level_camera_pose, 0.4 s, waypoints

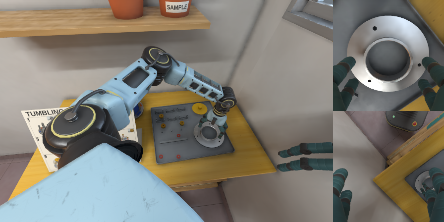R 329 307 73, 0 100 0, -85 0 53, 112, tips 19 -66 131, 19 66 131, -19 66 131, -19 -66 131. L 232 583 370, 0 100 0, 80 0 -60, 94, tips 19 55 131, 19 -55 131, -19 -55 131, -19 55 131. Base. Head 49 50. Camera 1468, 0 77 64, 100 0 0
R582577268500600500415500553112t500500500i500500500m500500500r500500500 L558646343500600500580500440094t500500500i500500500m500500500r500500500 B500500500 E500500

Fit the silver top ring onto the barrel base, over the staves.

L558656343500600500580500440093 E499500
